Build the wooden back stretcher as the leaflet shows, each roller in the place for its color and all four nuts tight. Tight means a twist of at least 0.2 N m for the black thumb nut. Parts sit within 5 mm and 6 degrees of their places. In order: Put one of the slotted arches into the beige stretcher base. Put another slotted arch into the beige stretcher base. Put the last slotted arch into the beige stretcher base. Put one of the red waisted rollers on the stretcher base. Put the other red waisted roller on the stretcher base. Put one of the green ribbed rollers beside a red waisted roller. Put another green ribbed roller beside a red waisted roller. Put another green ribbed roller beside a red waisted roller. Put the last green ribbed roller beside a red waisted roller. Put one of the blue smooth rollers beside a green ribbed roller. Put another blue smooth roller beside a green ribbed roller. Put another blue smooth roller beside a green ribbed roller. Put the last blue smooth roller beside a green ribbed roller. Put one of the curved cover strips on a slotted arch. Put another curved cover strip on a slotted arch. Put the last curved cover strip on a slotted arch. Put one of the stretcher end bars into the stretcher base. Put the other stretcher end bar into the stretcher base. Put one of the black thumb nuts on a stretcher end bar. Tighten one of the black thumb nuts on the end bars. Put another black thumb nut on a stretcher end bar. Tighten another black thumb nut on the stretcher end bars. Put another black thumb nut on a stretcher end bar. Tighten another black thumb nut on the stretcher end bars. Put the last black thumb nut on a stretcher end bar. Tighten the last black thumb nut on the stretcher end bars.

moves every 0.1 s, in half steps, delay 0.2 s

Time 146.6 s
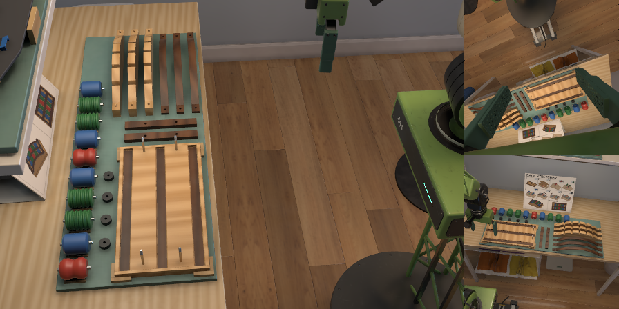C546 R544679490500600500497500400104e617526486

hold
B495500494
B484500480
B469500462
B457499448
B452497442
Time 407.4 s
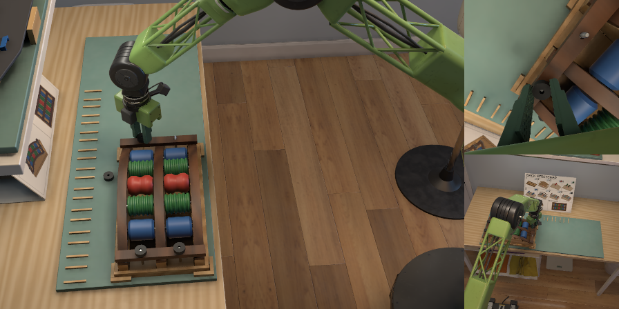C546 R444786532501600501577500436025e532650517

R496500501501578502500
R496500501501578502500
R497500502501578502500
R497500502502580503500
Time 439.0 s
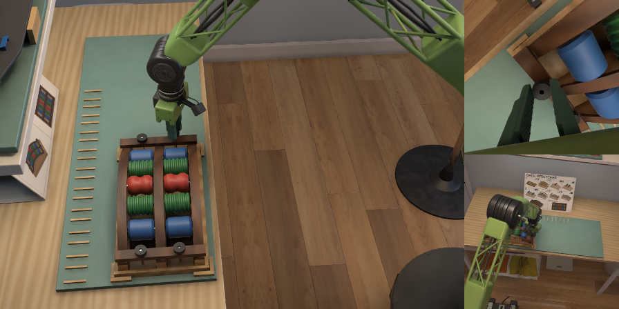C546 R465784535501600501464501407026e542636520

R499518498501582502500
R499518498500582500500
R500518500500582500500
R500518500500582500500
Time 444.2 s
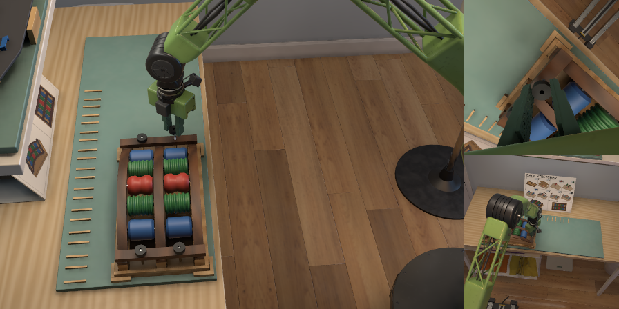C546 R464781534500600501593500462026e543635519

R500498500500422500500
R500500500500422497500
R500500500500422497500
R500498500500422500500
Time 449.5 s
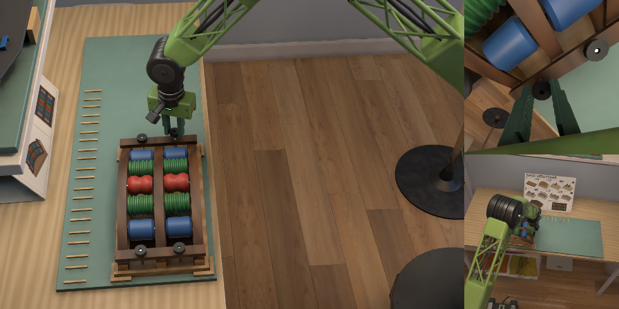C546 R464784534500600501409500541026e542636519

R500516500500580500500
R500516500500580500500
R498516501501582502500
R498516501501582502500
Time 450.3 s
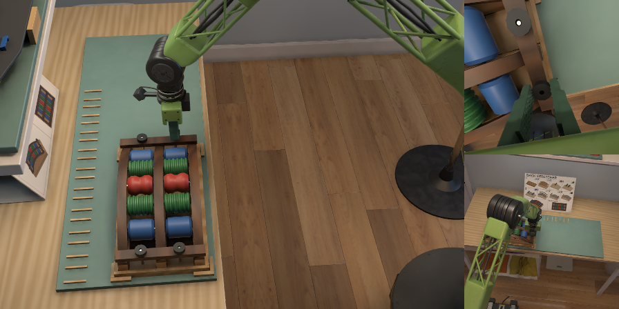C546 R464784535501600501496499600026e542637519

hold
R500504500500490500500
R500494500500474500500
R500492500500452500500
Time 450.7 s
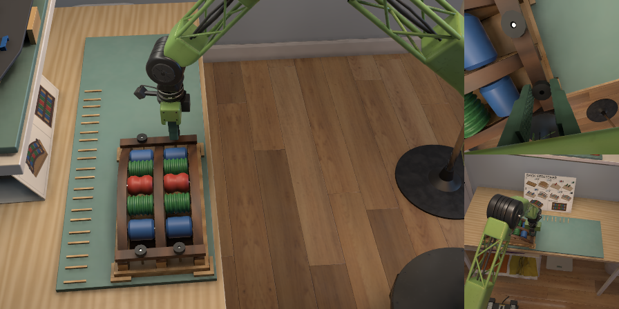C546 R464784535500600501498499600026e542636519

R500494500500432500500
R500498500499422498500
R500498500499422498500
R500498500500422500500
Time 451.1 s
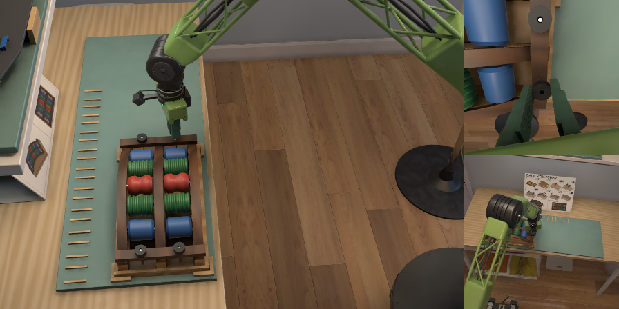C546 R464783534501600501450500587026e542636519

R500500500500422500500
R500500500500422500500
R500500500499422498500
R500498500499422498500
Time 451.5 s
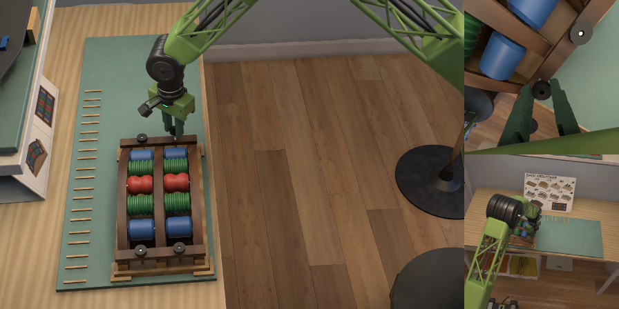C546 R464782535500600501410500543026e543635519

R500500500500422500500
R500500500500422500500
R499498498500422500500
R500500500500422500500
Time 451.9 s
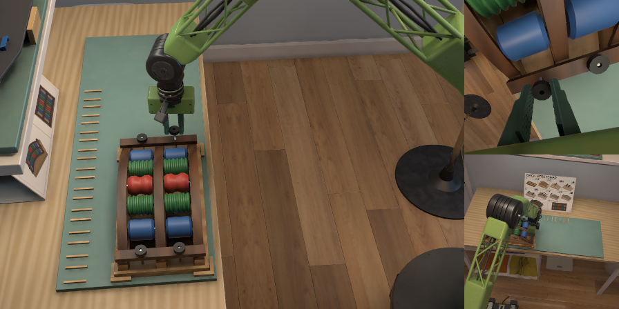C546 R464782534500600501400500491026e543635519

R500500500500420497500
R500500500500420497500
R500500500500422500500
R500498500500422500500
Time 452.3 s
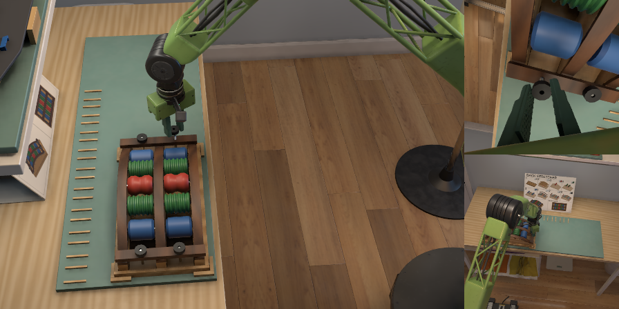C546 R464782534501600501429501430026e543635519

R500498500499422498500
R500500500499422498500
R500500500500422500500
R500498500500422500500
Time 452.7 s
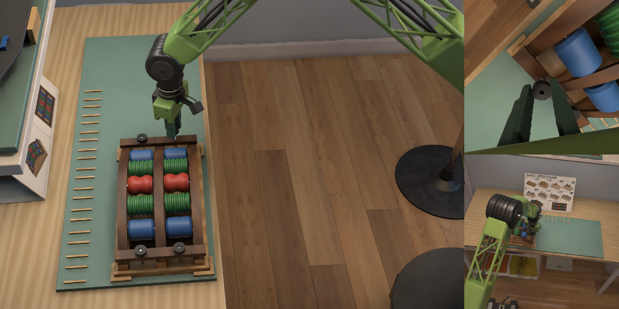C546 R464782534501600501474501403026e543635519

R500498500500422500500
R500500500499422498500
R500500500499422498500
R498500501500422500500
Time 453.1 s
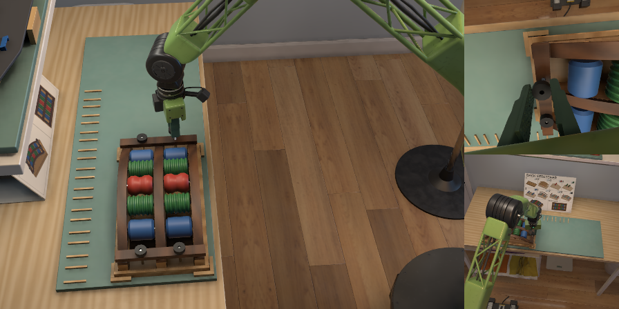C546 R464781534500600501541501409026e543635519

R500498500500420500500
R500498500500420500500
R500498500500422500500
R500500500500422500500
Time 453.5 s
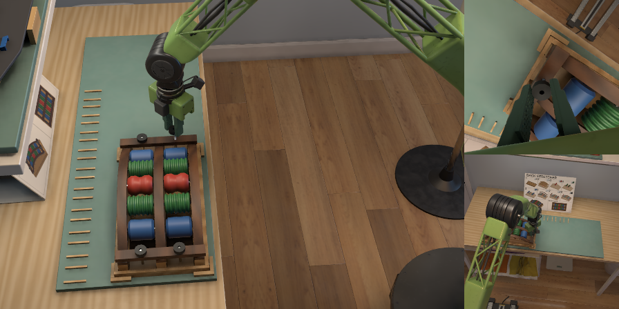C546 R464781534500600501582500442026e543635519

R500500500500422497500
R500500500500422497500
R500498500500422500500
R500498500500422500500
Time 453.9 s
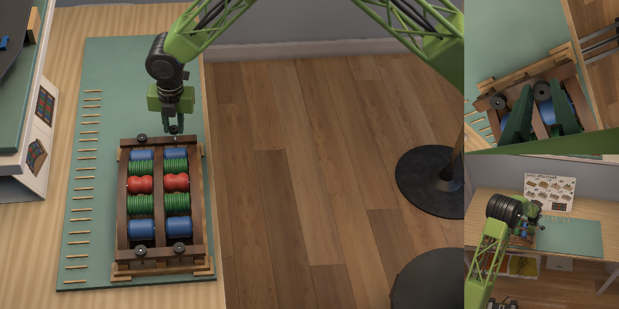C546 R464781534501600501600499507026e543635519

R500498500500422500500
R500500500499422498500
R500498500499422498500
R500500500500420500500
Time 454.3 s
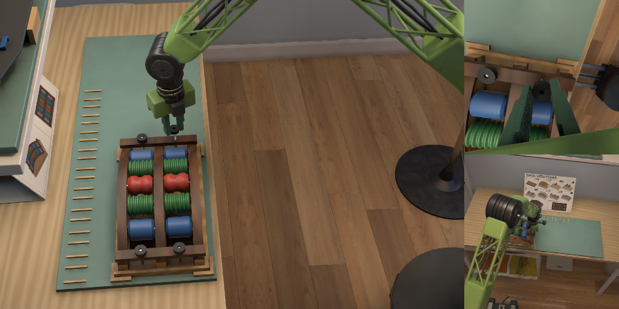C546 R464781534501600501578499563026e543635519

R500500500500426500500
R500498500500456500500
R500500500500486500500
hold
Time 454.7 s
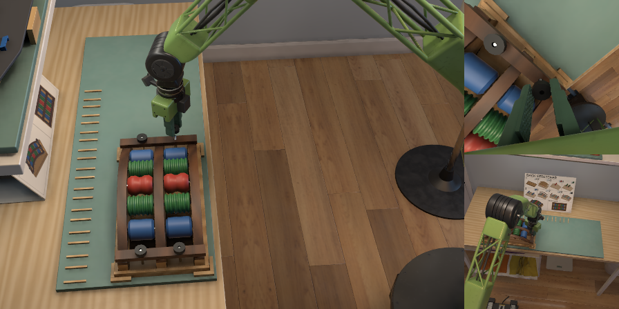C546 R464781534500600501539499592026e543634519

hold
R500508500
R501514502
R501516502
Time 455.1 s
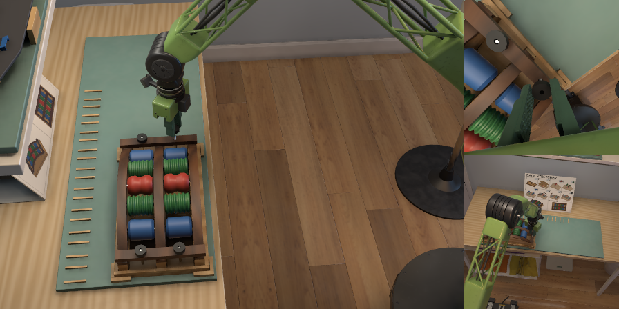C546 R464781534500600501538499593026e543634519

R500514500
R500514500
R500514500500504500500
R500516500500534500500
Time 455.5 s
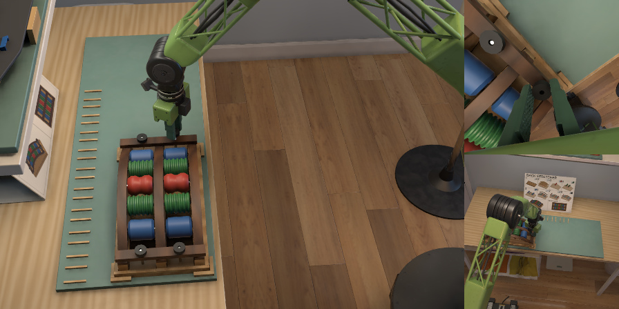C546 R464784535500600501538499593026e542636519

R500516500500566500500
R500516500500578500500
R500516500500580500500
R500516500500582500500
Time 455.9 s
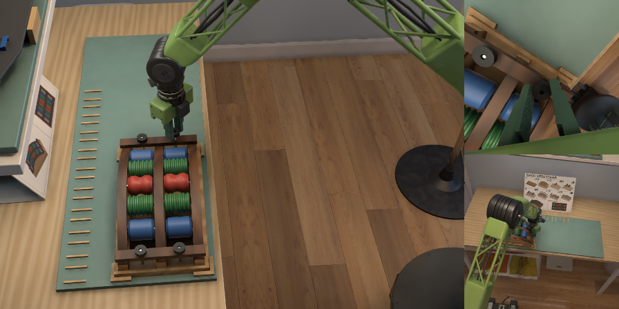C546 R464784535500600501566499575026e542636519

R500516500500582500500
R500516500501582502500
R500516500501582502500
R502516499500582500500
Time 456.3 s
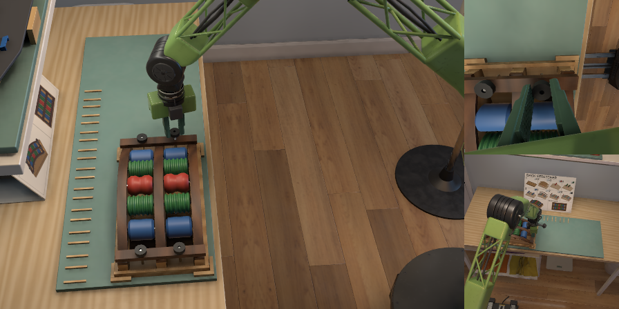C546 R464784535500600501597500523026e542636520

R503516500500582500500
R501516502502582499500
R500516500502582499500
R500516500500582500500
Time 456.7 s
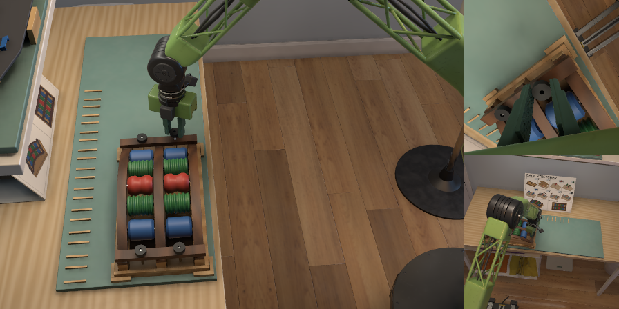C546 R465784535500600501589500455026e542636519

R500516500500582500500
R500516500500580500500
R500516500501580502500
R500516500501582502500
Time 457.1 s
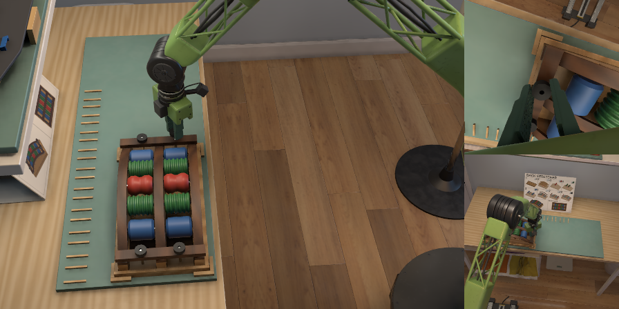C546 R465784535500600501547500412026e542636520

R502516499500582500500
R500516500500582500500
R500516500500582500500
R500516500500582500500
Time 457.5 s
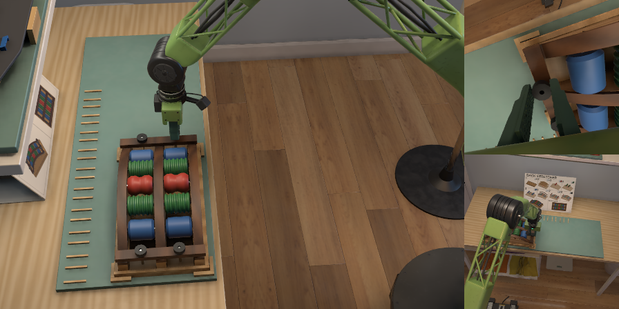C546 R465784534500600501495501400026e542636519

R500516500500582500500
R500516500500582500500
R499516498500582500500
R499516498500582500500
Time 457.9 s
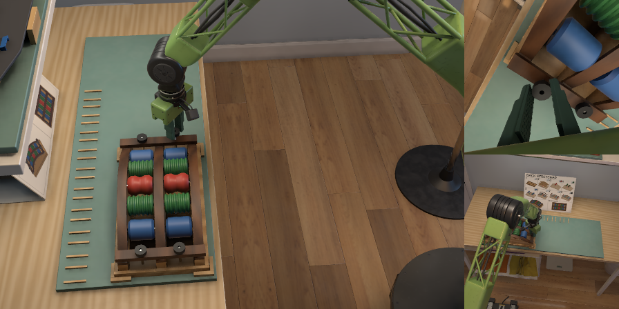C546 R465784534500600501432500427026e542636519

R500516500500580500500
R500516500500580500500
R500516500500582500500
R499516498502582499500
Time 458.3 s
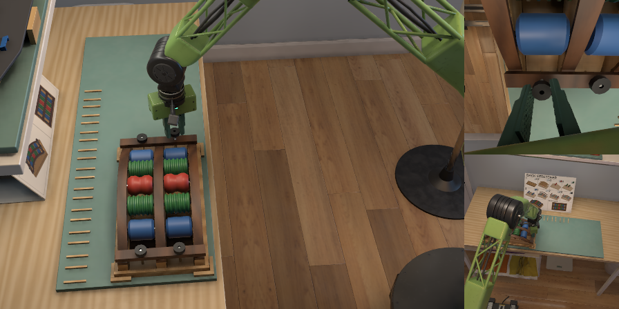C546 R465784534500600501402500479026e542636519

R500516500502582499500
R500516500501582502500
R500518500501582502500
R500518500500582500500
